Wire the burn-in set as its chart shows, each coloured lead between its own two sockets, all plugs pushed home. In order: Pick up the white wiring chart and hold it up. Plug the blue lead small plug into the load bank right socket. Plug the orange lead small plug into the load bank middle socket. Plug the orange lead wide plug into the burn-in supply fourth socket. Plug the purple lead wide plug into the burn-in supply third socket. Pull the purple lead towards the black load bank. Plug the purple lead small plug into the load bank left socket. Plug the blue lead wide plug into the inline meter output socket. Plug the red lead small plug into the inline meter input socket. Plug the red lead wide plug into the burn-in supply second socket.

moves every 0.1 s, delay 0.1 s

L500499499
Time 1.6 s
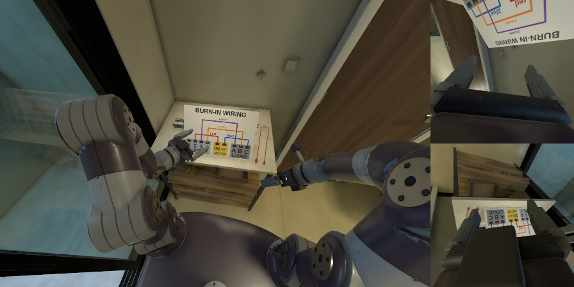C551 R555637314463590524410472466094e558532260 L482622357562525574432469567094e452541295 E513551

R500502500 L500502499
R500509499e500509500 L500509500e500510501
R500517499e500518499 L500517500e500518500
R500522499e500522501 L500522499e500522501
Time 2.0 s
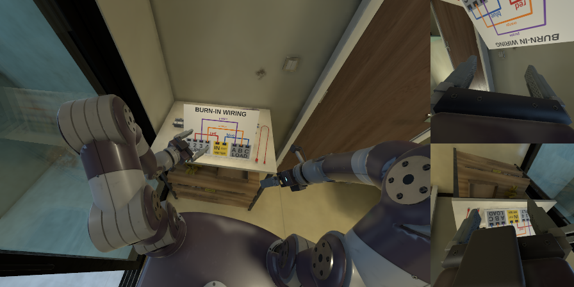C551 R555638314463590524410472466094e558530261 L482622357562525574433469567094e451541296 E513551

R500523500e501521503 L500524499e499523504
R500522500e501521502 L500522500e499522503
R500516499e499519497 L500516500e501518496
R500508499e497513494 L500508499e503511493
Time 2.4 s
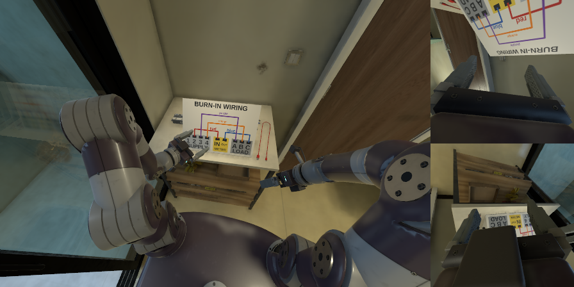C551 R555639314463590524410472466094e559531262 L482623357562525574432469567094e451541297 E513551

hold
hold
hold
hold
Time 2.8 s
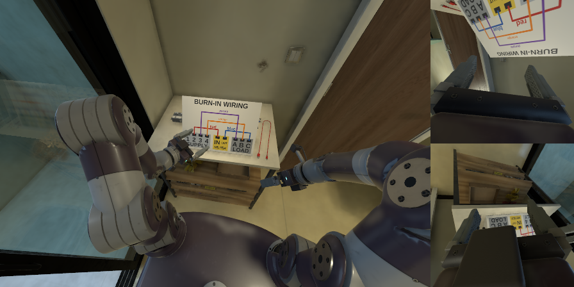C551 R555637314463590524410473466094e558532261 L482621357562525574432469567094e452541295 E513551

hold
B506501499
B519502498
B534504497
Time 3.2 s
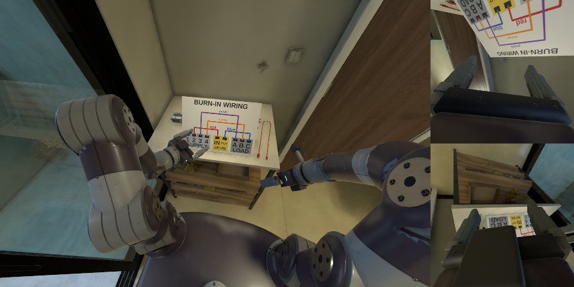C551 R555637314463590524410473466094e558532261 L482621357562524574432469567094e452542296 E513551

B545505496
B551505495
B550505494
B544505495
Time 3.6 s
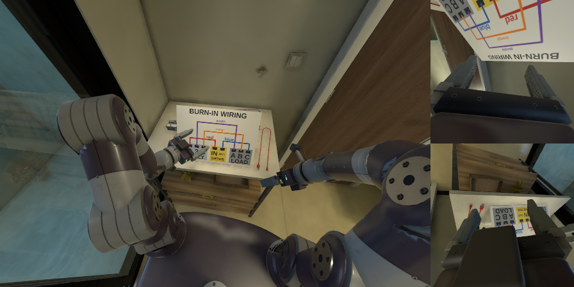C551 R555637314463590524410472466094e558532257 L482622357562525574432470567094e451542291 E513551

B532504497
B516502499
hold
hold
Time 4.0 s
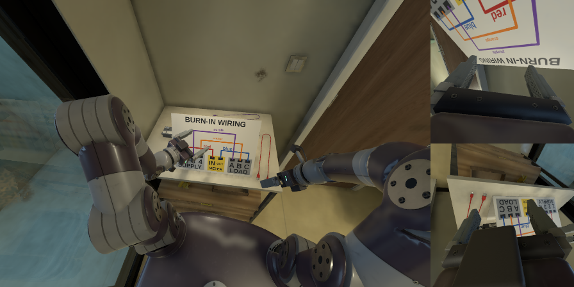C552 R555637312463590523410472466094e558531258 L482622355562525574433470567094e451541292 E513551

hold
hold
hold
hold
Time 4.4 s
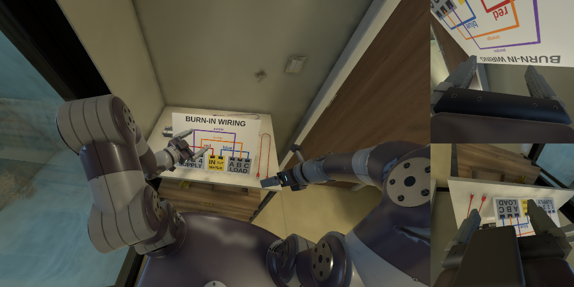C551 R555637314463590524410472466094e558532261 L482622357562525574433469567094e452542295 E513551

hold
hold
hold
R503501503502493494462 L489499497500496500460
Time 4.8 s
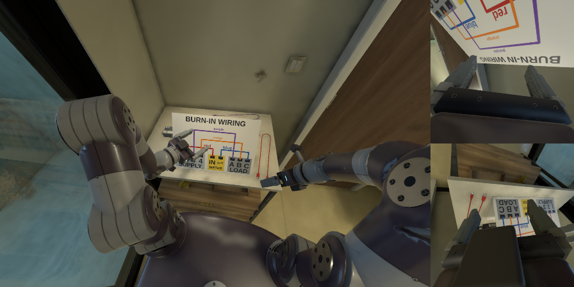C551 R555637314463590524410472466094e558532261 L482622357562525574432469567094e452542295 E513551

R505502507504486487500 L477499494500491500460
R507502510506480482500 L466499492500487500460
R509502513508476479500 L459500490500484500475
R510502515508474478500 L455500489500483500500
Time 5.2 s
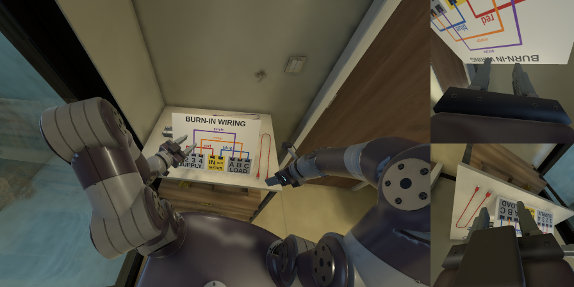C551 R558638317477595523418494443056e557531261 L471622354551525583423469556030e449541291 E513551

R509502515509474478500 L453499488500482500500
R509502516509475480500 L453499488500482500500
R509502516509476481500 L453500488500481500500
R509502516509477482500 L453500488500481500500
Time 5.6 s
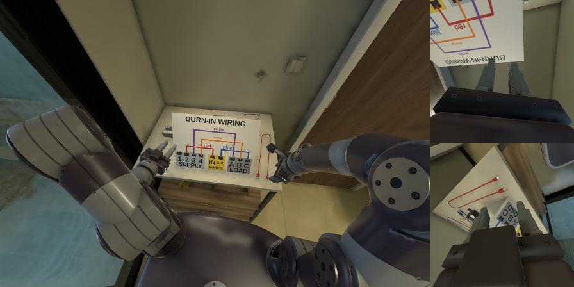C551 R562640324498595531449525418056e555532263 L450621348527524593411470534029e445540285 E513551

R508501516509477484500 L452500488500482501500
R508501516509478485500 L452500487500482501500
R508502516509479486500 L455500487500484500500
R508502516509480488500 L463499489499488500500
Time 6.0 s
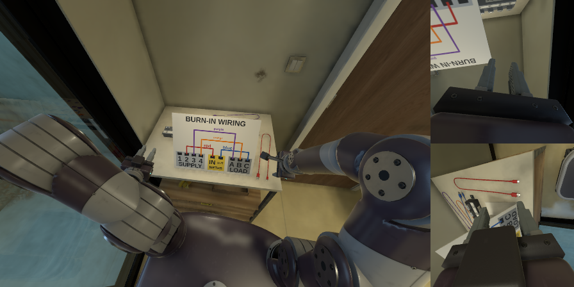C551 R565641332507589545489545411056e555533266 L429622342502524597405469509029e441541280 E513551

R508501516509481490500 L473499492499492500500
R507502515509482491500 L486500496500495500500
R507502515509483492500 L495500499
R507501515509483493500
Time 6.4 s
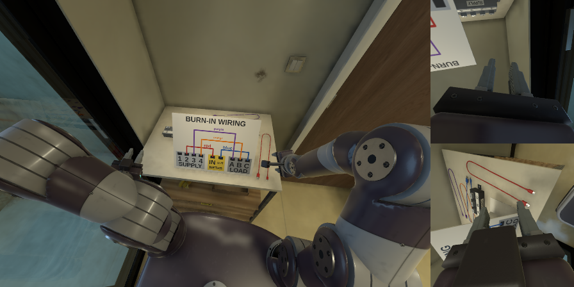C551 R568642340505581558522556420056e557534272 L419622340492525597405470500029e438541277 E513551

R506501515509483495500
R505501515509484496500 L501499499
R505501515510485497500
R505502515510485497500
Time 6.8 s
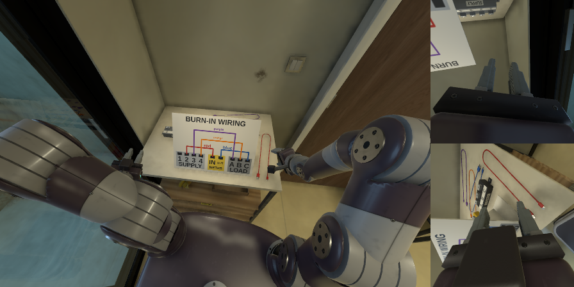C551 R570642347494572569546563437056e563538278 L419622339492525597405469500029e438541277 E513551

R505501515511484498500
R504500514511484499500
R504501514511484500500
R504501514512483501500
